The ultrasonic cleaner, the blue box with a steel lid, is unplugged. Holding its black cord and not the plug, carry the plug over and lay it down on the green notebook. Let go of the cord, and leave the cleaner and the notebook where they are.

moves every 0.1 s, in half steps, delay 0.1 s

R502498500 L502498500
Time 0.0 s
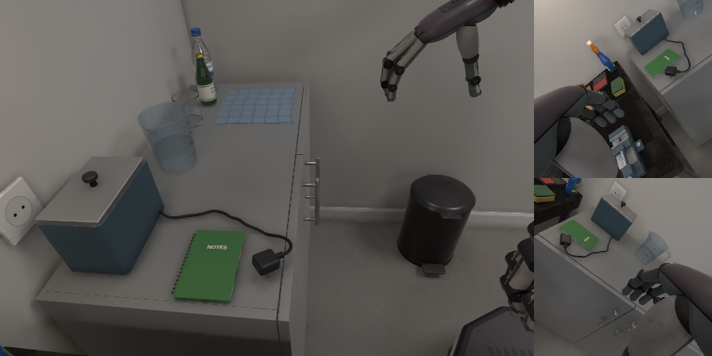C539 R562566383500600500401500513114t515476637i521609641m504609641r487610636l472611618e677490402 L556557283500600500599500487114t515524637i521391641m504391641r487390636l472389618e669490248

Rm500498500
Ri498500500m500476498r500488501l500497502
Ri496500500m501443479r501451491l498472508
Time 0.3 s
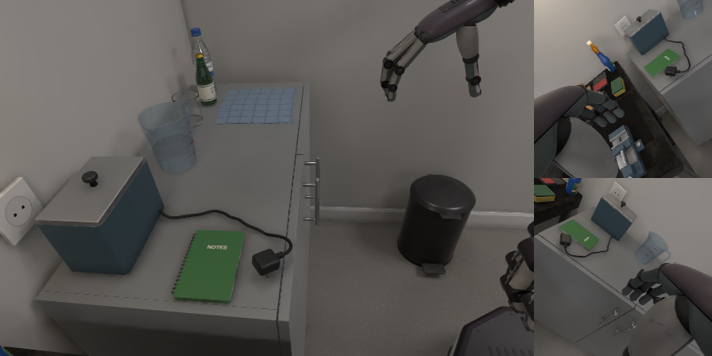C539 R562566383500600500401500513114t515476637i521609641m504609641r487610636l472611618e677490402 L556557283500600500599500487114t515524637i521391641m504391641r487390636l472389618e669490248

Ri495500500m502434452r502429464l501433494
Ri496500500m502456447r504441438l505425459
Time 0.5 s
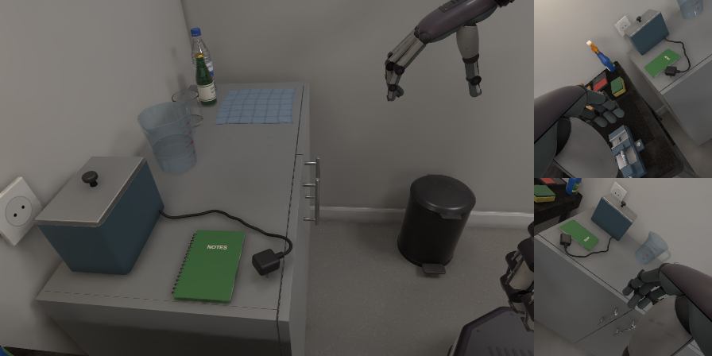C539 R562566383500600500401500513104t515476637i519609641m504580636r488590636l471602622e677490402 L556557283500600500599500487114t515524637i521391641m504391641r487390636l472389618e669490248

Rm502483464r502472451l506455439
Rr502494477
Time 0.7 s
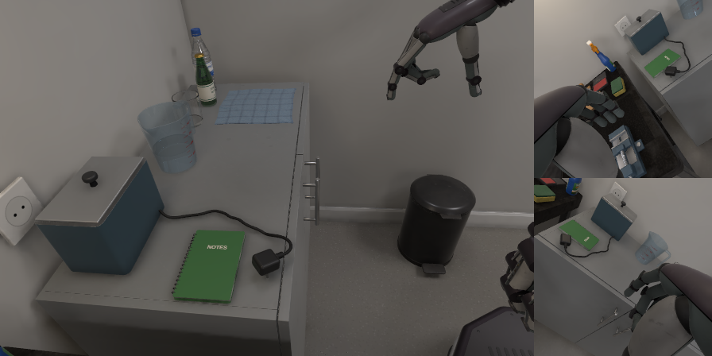C539 R562566383500600500401500513084t515475637i516609641m506539596r490537599l473542610e677490402 L556557283500600500599500487114t515524637i521391641m504391641r487390636l472389618e669490248

Rm500499495r501499492l501504482
Rt500501500i500499500r500501494l501501495
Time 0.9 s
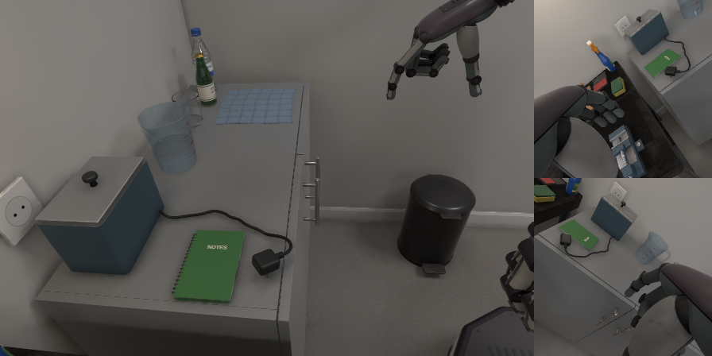C539 R562566383500600500401500513082t515475637i515609641m507535582r491531576l476530568e677490402 L556557283500600500599500487114t515524637i521391641m504391641r487390636l472389618e669490248

R493502495t500511502i500488500
R479508488498500500500t500514502i500488500
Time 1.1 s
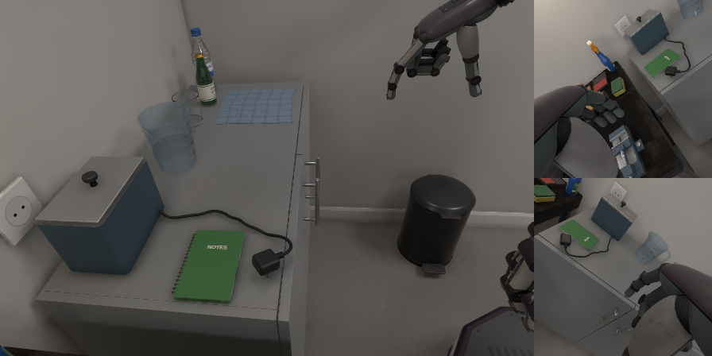C539 R562566383500600500401500513082t515475637i515609641m506535581r492531572l477532564e677490402 L556557283500600500599500487114t515524637i521391641m504391641r487390636l472389618e669490248

R456518477496502501500t500515502i500488500
R431528466494502501500i500488500
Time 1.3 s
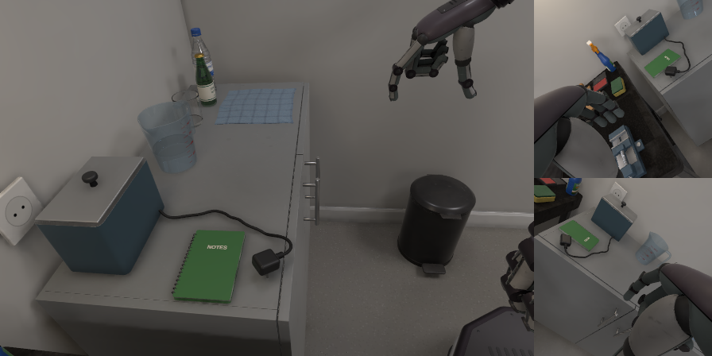C539 R561566382500600500401500513069t515483639i515599641m506535580r491532570l477531563e676490402 L556557283500600500599500487114t515524637i521391641m504391641r487390636l472389618e669490248

R410536457492502502500i500488500
R398542449492502502500i500488500
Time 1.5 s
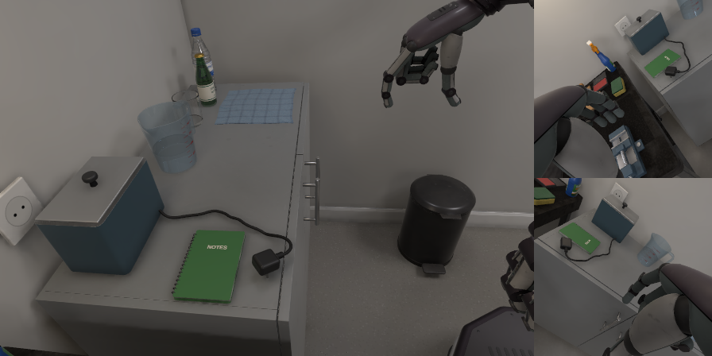C539 R556568380500600498401500514057t515492642i515593641m506535580r491532570l477531563e669489401 L556557283500600500599500487114t515524637i521391641m504391641r487390636l472389618e669490248

R392544447492502502500t500504498i500488500
R391544445493504504500t500509499i500488500
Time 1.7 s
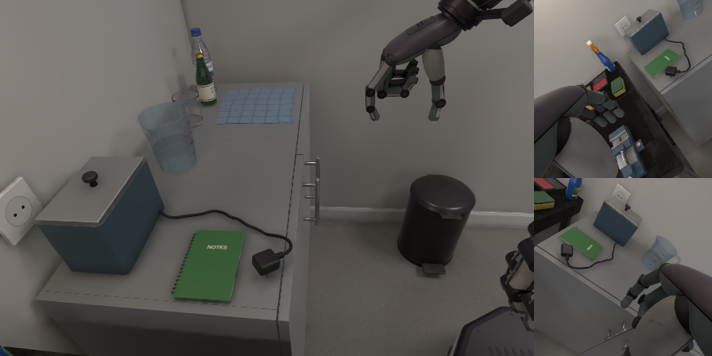C539 R547572375500600496401501514052t515493640i515585641m506535580r491532570l477531563e659490400 L556557283500600500599500487114t515524637i521391641m504391641r487390636l472389618e669490248

R389544445491504504500t500511500i500488500
R389544445491504504500t500511500i500495500
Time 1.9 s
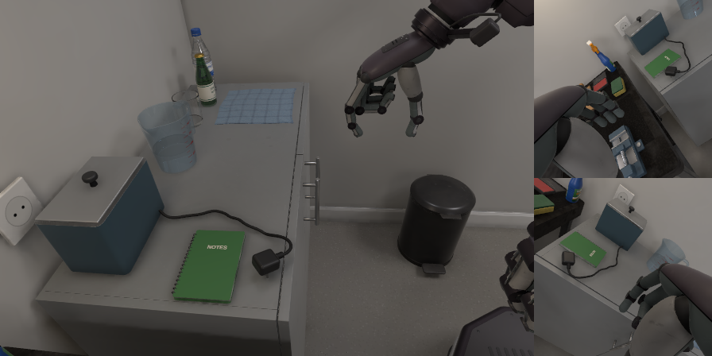C539 R537576370500600494401501515043t515498640i515577641m506535580r491532570l477531563e648492398 L556557283500600500599500487114t515524637i521391641m504391641r487390636l472389618e669490248

R389544445491502504500t500510500i500496500
R389544445491502504500t500508500
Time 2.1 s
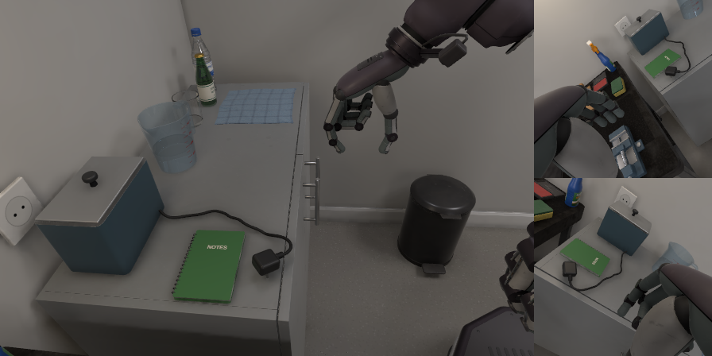C539 R527580365499600491401501516033t515505640i515571641m506535580r491532570l477531563e638495396 L556557283500600500599500487114t515524637i521391641m504391641r487390636l472389618e669490248

R392546447491504504500t500507500
R396554448491504504500t500506499i501488497m500500498r500500498l500501498
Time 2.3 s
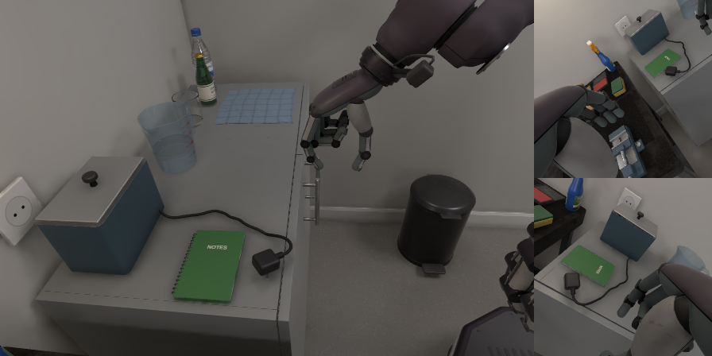C539 R517584360499599488401501517027t515511640i515570641m506535580r491532570l477531563e628500393 L556557283500600500599500487114t515524637i521391641m504391641r487390636l472389618e669490248

R414566456493502504500t500501500i499500500m500500499r500500499l501500500
R437582465495502503500t500500499i500499500
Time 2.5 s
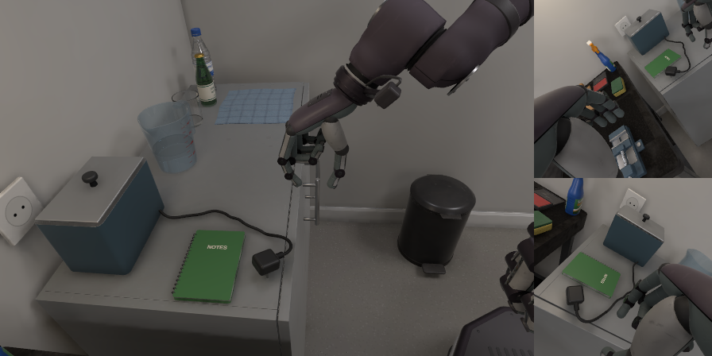C539 R507589355498599485402501518021t515515640i515566640m506535580r491532570l477532562e619505390 L556557283500600500599500487114t515524637i521391641m504391641r487390636l472389618e669490248

R464580477t500499500i500507501m500500501r500500501l500500501
R484564485
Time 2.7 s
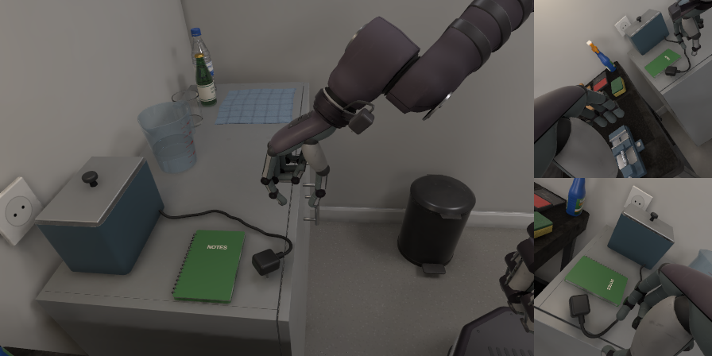C539 R500596352498599483402501518021t515515639i515566640m506535579r491532569l478531563e612510386 L555557283500600500599500487114t515524637i521391641m504391641r487390636l472389618e669490248

R497538495
hold
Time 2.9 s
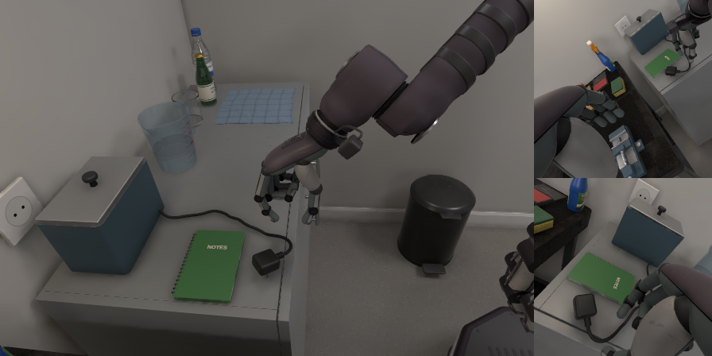C539 R498603350497599483402500519022t515515639i515569640m506535580r491532570l478532563e609513384 L556557283500600500599500487114t515524637i521391641m504391641r487390636l472389618e669490248

R502504500
hold
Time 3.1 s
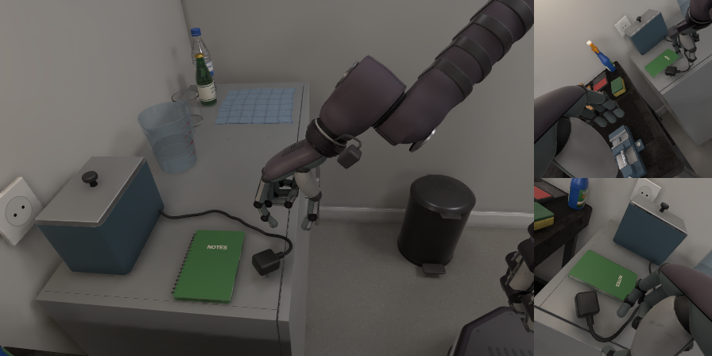C539 R498605350497598483402500519023t515515639i516570640m506535580r491532570l478532563e608514383 L556557283500600500599500487114t515524637i521391641m504391641r487390636l472389618e669490248

hold
hold
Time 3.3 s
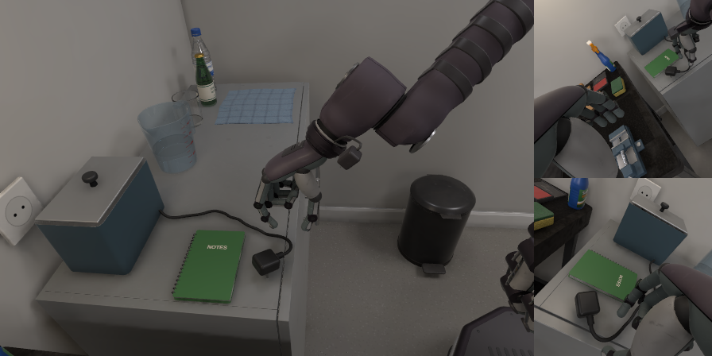C539 R498605350497598483402500519023t515515639i516570640m506535580r491532570l478532563e608514383 L556557283500600500599500487114t515524637i521391641m504391641r487390636l472389618e669490248

R502498502
hold
R505498503
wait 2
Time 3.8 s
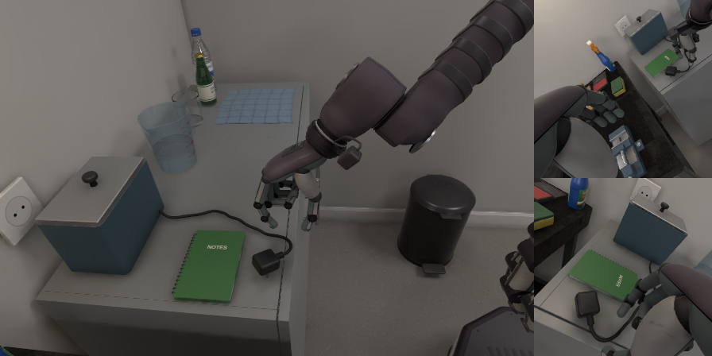C539 R498605350496598483402500519023t515515639i516570640m506535580r491532570l478532563e608514383 L556557283500600500599500487114t515524637i521391641m504391641r487390636l472389618e669490248

hold
Rt500502500
R500510500t500506500i500496500
